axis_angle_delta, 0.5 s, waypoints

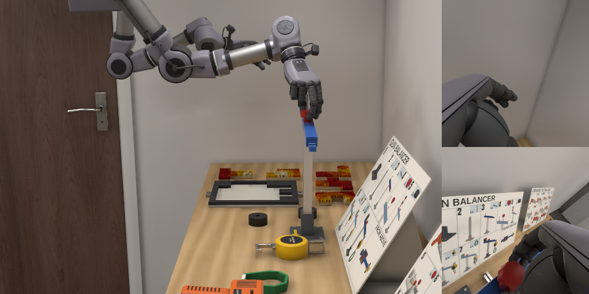R 572 -289 339, -1 1 -100, 40 -92 -2, 39, tips 14 19 124, 23 73 125, 5 73 126, -12 43 56, -28 40 51. L 465 261 414, 81 -13 -58, -31 -92 -22, 96, tips 15 12 123, 26 -105 124, 5 -106 125, -16 -106 122, -40 -102 103. Base. Camera 479 -2003 650, -8 97 -23, 100 7 -3

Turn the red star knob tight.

right position: 0.0 0.0 0.1; rotation: 0.00 -0.02 1.00 62.3; gripper: 4.5; thumb: 0.0 -0.3 0.0; index: 0.0 0.4 0.0; middle: 0.0 0.4 0.0; ring: 0.0 -0.2 1.0; little: 0.0 -0.2 0.7
left position: 0.0 0.0 0.0; rotation: 0.23 -0.59 0.77 0.1
base: 0.0 0.0 0.0
